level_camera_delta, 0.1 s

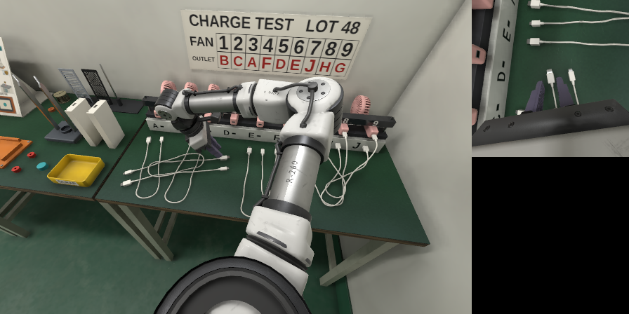R -62 518 482, 50 87 7, 15 0 -99, 25. Base. Camera 1343, 0 75 66, 100 0 0

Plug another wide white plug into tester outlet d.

R510520501500501500500 B500500500
